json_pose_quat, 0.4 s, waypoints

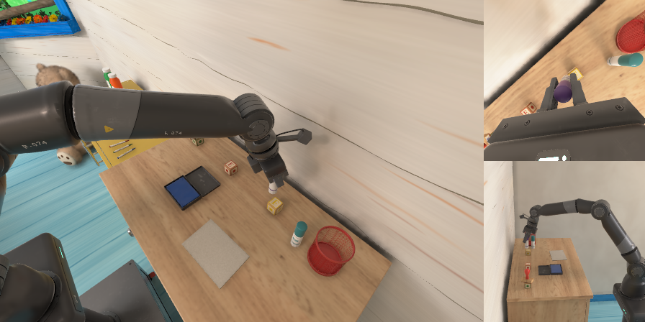R 724 -280 117, 31 -15 -94, -42 -91 0, 24. Camera 413 -493 569, 46 52 -73, 74 -67 -1
{"arm": {"position": [0.724, -0.280, 0.117], "rotation": [0.039, 0.962, -0.210, 0.172], "gripper": 0.024}}

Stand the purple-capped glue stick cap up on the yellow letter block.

{"arm": {"position": [0.715, -0.304, 0.095], "rotation": [0.038, 0.962, -0.211, 0.172], "gripper": 0.019}}
